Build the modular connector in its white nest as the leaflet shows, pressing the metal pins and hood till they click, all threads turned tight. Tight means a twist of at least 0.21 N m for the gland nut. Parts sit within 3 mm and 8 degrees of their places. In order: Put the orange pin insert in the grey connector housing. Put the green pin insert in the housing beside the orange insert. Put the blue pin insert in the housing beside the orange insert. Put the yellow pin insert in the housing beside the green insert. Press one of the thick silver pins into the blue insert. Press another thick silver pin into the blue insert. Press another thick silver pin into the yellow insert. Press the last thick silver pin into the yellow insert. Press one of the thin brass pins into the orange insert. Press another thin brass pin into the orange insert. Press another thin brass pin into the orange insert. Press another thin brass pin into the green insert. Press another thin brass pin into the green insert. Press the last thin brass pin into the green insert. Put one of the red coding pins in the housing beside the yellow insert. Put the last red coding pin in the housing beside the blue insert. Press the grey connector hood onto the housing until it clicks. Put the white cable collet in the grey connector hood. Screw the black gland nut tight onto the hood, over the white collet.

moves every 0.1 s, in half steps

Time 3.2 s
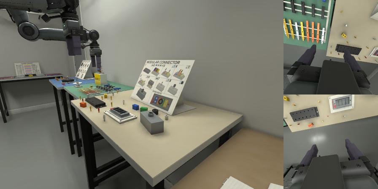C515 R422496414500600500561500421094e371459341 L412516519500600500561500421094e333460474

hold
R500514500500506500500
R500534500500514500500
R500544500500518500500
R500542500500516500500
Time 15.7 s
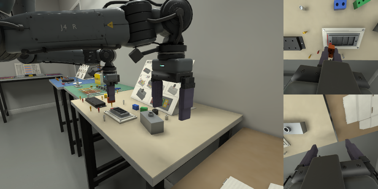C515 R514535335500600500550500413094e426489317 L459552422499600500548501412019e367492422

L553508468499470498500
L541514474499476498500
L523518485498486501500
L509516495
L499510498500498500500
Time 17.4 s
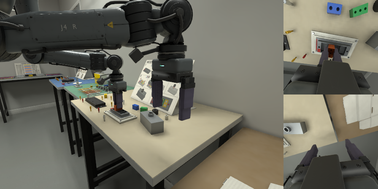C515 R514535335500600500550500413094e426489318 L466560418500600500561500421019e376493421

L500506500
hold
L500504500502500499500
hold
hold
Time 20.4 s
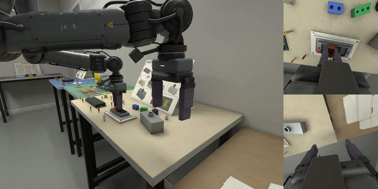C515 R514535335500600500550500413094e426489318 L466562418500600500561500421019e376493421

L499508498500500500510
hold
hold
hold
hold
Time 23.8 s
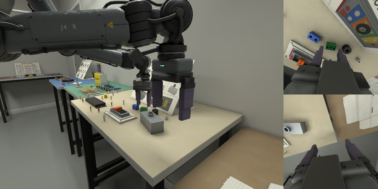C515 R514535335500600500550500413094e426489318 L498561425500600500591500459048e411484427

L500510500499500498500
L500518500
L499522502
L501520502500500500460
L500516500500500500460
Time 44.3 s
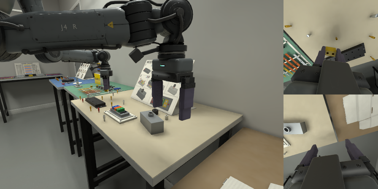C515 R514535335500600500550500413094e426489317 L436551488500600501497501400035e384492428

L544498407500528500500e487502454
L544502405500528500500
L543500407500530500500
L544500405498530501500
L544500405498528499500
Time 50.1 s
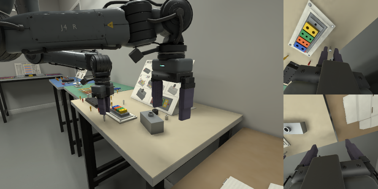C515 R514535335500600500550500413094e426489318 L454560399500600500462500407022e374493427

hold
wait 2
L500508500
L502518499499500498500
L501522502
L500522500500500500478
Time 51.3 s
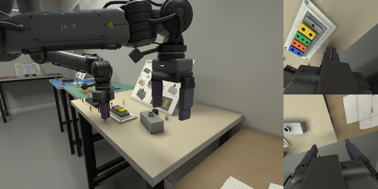C515 R514535335500600500550500413094e426489318 L454566399500600500462500407009e376492431

hold
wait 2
L500488500500496500500
L500474500500490500500
L500466500500480500500
L501464504500472500500
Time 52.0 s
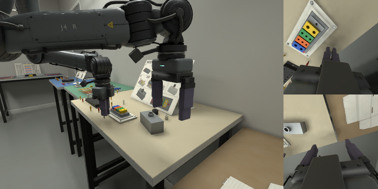C515 R514535335500600500550500413094e426489318 L454561399500600500470500404009e373492427

L502462508500468500500
L503462512500466500500
L505466519500464500500
L507470525500466500500
L511476530500466500500
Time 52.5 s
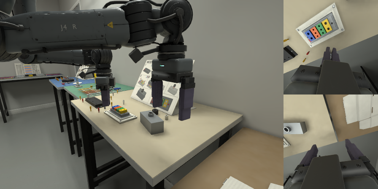C515 R514535335500600500550500413094e426489318 L455551403501600500503500400009e369492420

L512484534500466500500
L512490536500466500500
L512496536500466500500
L513500538502466499500
L511502540502466499500
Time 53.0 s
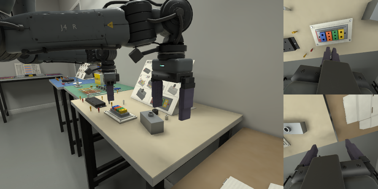C515 R514535335500600500550500413094e426489318 L459549413501600500535500406009e370492419

L511504540500466500500
L512506534500468500500
L509510526500472500500
L505514519500478500500
L503516510500488500500
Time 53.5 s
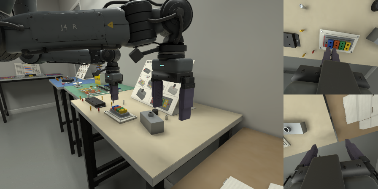C515 R514535335500600500550500413094e426489318 L461552422500600500560500420009e372493420

L501514504
L500508500500498500500
hold
L500500500
hold
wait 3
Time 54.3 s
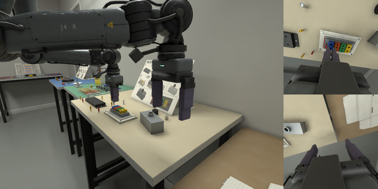C515 R514535335500600500550500413094e426489318 L462553422500600500562500421009e372493421

L500504500
L500508500
L502510501
L502510501
L500510500
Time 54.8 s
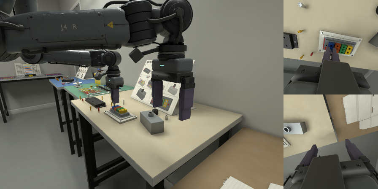C515 R514535335500600500550500413094e426489318 L462556423500600500562500421009e373493422

L499508498
L500504500
L500502500
hold
hold
L500506500
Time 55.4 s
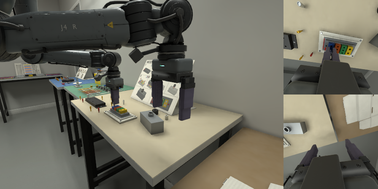C515 R514535335500600500550500413094e426489318 L462557422500600500562500421009e373493422

L500514500
L499516498
L498516499
L498518499
L498520499
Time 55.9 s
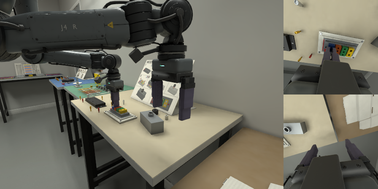C515 R514535335500600500550500413094e426489318 L462560422500600500562500421009e373493423

hold
hold
L498506499502500499510
L498500501502500499505
L500498500
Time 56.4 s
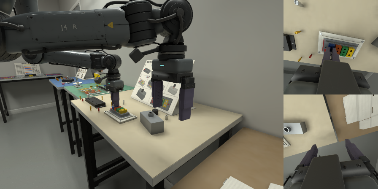C515 R514535335500600500550500413094e426489318 L462559422500600501562500421015e373493424

hold
L500500500
hold
hold
hold
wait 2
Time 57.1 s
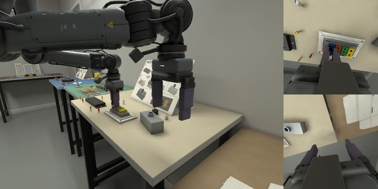C515 R514535335500600500550500413094e426489318 L462559422500600501562500421014e373493424

L501478502500500500508
L503458510
L508462543
L514474581
L520486602
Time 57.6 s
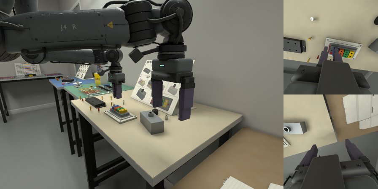C515 R514535335500600500550500413094e426489318 L464551435500600501561500421022e375493421

L521496606498500501500
L519502605
L519508598
L515526575
L509540545
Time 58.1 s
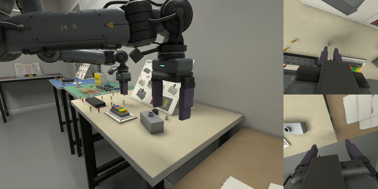C515 R514535335500600500550500413094e426489318 L469555459500600499562499421022e386492427

L502538520
L500526506
L500514500
hold
hold
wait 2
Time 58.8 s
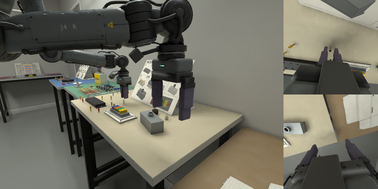C515 R514535335500600500550500413094e426489318 L469560461500600500561500421022e387491430

L499510498
L499520498e498498515
L498522501502500499500
L499520502502500499478
L499516498
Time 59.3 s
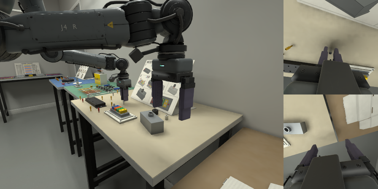C515 R514535335500600500550500413094e426489318 L469565461500600501562500421022e386491433

L501510498
L502504499
hold
hold
hold
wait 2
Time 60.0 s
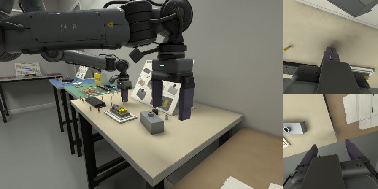C515 R514535335500600500550500413094e426489318 L469566461500600501562500421009e386491434

L498480501
L498456494
L497436474
L497430451498500501500
L492446427
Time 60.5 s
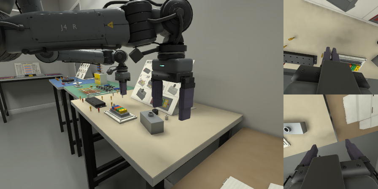C515 R514535335500600500550500413094e426489318 L468552453501600500562499421009e384492426

L491468409
L490488399
L489500401
L491510415
L492516436
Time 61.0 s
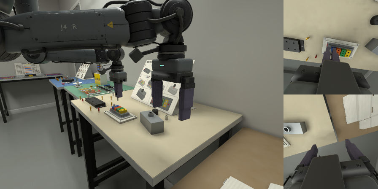C515 R514535335500600500550500413094e426489318 L465551428500600500562500421009e377493420

L498518463
L499518488
L499512498
hold
hold
hold
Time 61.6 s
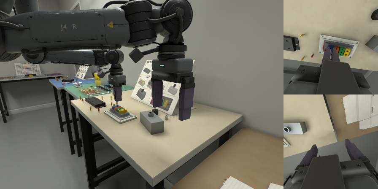C515 R514535335500600500550500413094e426489318 L465554425500600500562500421009e376493421

hold
L502502501
L502506501
L502508499
L500510500
L500510500
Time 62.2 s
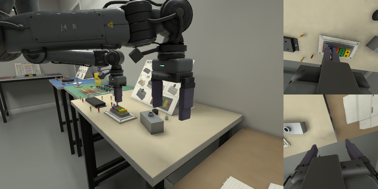C515 R514535335500600500550500413094e426489318 L465555425500600500562500421009e376493422

L500508500
hold
L500502500
hold
hold
L500508500
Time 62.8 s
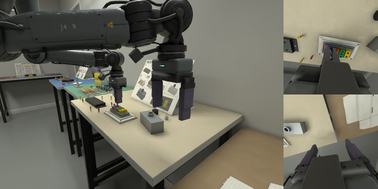C515 R514535335500600500550500413094e426489318 L465556425500600500562500421009e376493422

L500514500
L500516500
L498516501
L498518499
L498520499
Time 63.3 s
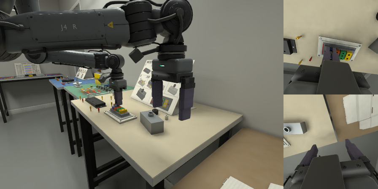C515 R514535335500600500550500413094e426489318 L465559425500600500562500421009e377493423

hold
hold
L498504501500500500510
L500498500500500500505
hold
L500498500
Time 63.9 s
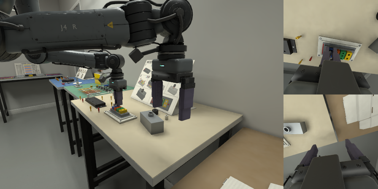C515 R514535335500600500550500413094e426489318 L465559425500600500562500421019e377493423

hold
hold
hold
hold
hold
L499480502500500500508
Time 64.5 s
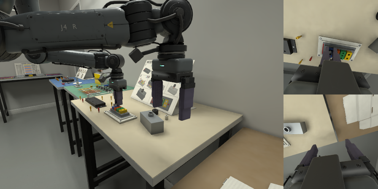C515 R514535335500600500550500413094e426489318 L465558425500600500562500421014e377493423

L496460509
L490462540
L482476576
L475488596
L474496601
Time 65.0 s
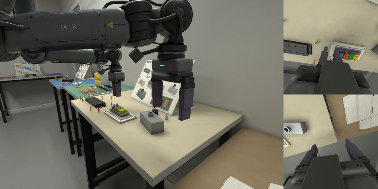C515 R514535335500600500550500413094e426489318 L461551443500600499562499421022e375493420

L474500601
L474500601
L474498601
L474498601
L476500598
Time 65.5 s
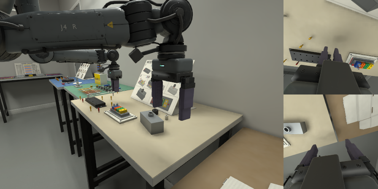C515 R514535335500600500550500413094e426489318 L454551470500600499562499421022e379492422

L474500601
L475500603
L474498601
L474498599
L474500599
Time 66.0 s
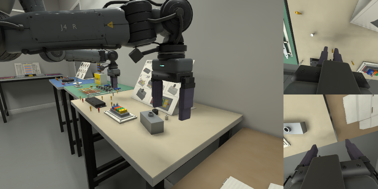C515 R514535335500600500550500413094e426489318 L447551498500600499561499421022e386491433

L474504601e512486571
L476510594502500499500e506482573
L481524567e494484560
L489540536
L496538514
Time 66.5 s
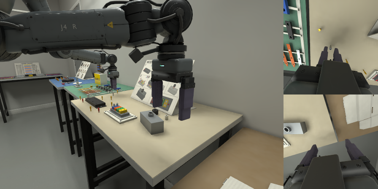C515 R514535335500600500550500413094e426489318 L442558517500600500561500421022e387487450

L499524504
L500512500502500499500
hold
hold
hold
hold
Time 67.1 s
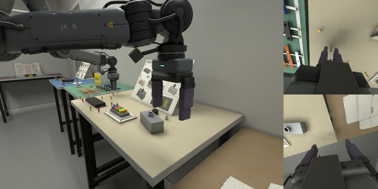C515 R514535335500600500550500413094e426489318 L442560517500600500562500421022e386487451

L501510496
L500520494
L501524496
L499522498500500500478
L501514502
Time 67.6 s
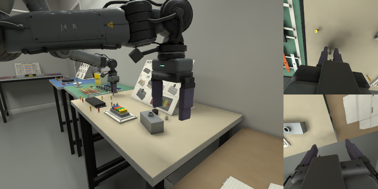C515 R514535335500600500550500413094e426489318 L442565516500600500562500421022e385486452

L500508500
L502504499
hold
hold
L501480498
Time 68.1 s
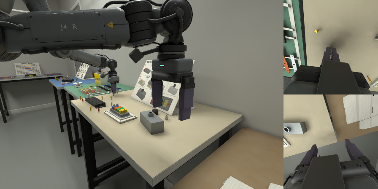C515 R514535335500600500550500413094e426489318 L442565516500600500562500421009e385486453

L502456493
L507436473
L515428448
L522446421
L527472405499500502500
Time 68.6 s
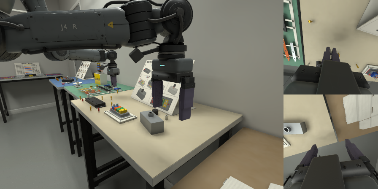C515 R514535335500600500550500413094e426489318 L446550502501600501562500421009e387490439

L529490396
L531498394
L531502394
L531502394
L531500396
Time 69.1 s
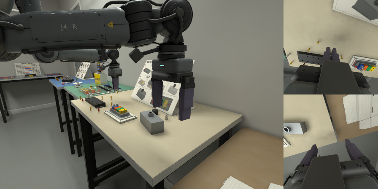C515 R514535335500600500550500413094e426489318 L454549473500600501562501421009e382492425

L531500396
L529500396
L529500394
L531500394
L531500396
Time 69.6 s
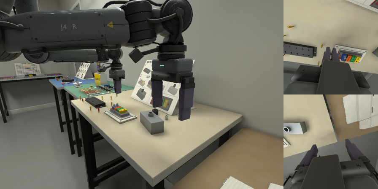C515 R514535335500600500550500413094e426489317 L463549444500600501562501421009e377492420

L531500396
L529500396
L531500396
L530502400
L524508414
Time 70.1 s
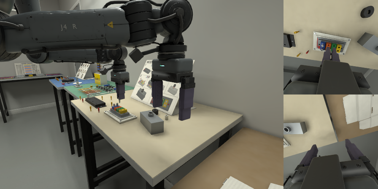C515 R514535335500600500550500413094e426489317 L471549416500600501562501421009e381492421

L519514434
L510518462
L504518486
L501514498
L500504500
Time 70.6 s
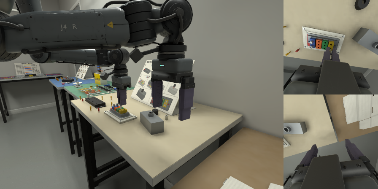C515 R514535335500600500550500413094e426489318 L473553409500600500562500421009e384492421

hold
hold
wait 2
L500504500
L500508500
L500508500
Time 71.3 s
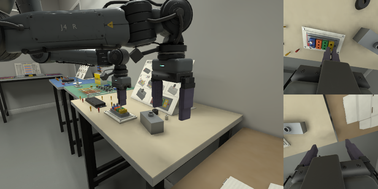C515 R514535335500600500550500413094e426489318 L473554409500600500562500421009e384492421

L500510500
L500510500
L500508500
hold
L500502500
hold
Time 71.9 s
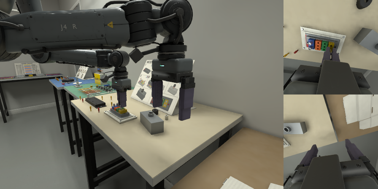C515 R514535335500600500550500413094e426489318 L472556409500600500562500421009e384492422

hold
L500508500
L500514500
L500516500
L500516500499502498500
L498518501
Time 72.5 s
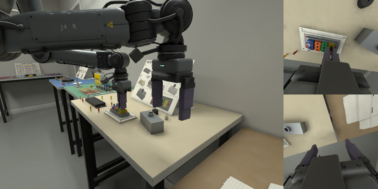C515 R514535335500600500550500413094e426489318 L473558409500600500561500421009e385492422

L498520501
hold
hold
L498506501500498500510
L500500500500498500505
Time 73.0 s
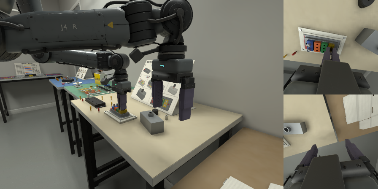C515 R514535335500600500550500413094e426489318 L473559409500600500561500421009e384492422

L500498500
hold
hold
hold
hold
L500478500500500500508
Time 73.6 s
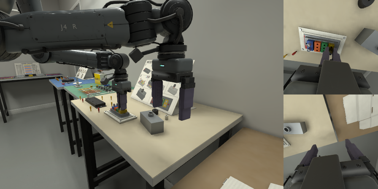C515 R514535335500600500550500413094e426489318 L472559409500600500561500421014e384492422

L495458505
L476456532
L452466559
L437482578
L434496583e444500485
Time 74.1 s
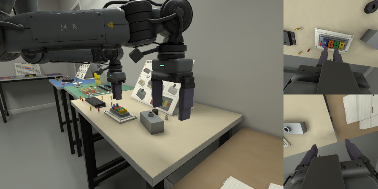C515 R514535335500600500550500413094e426489318 L464549420500600500561499421022e374492419

L432502583e450498479
L434500583
L434500583
L432500585
L432500585
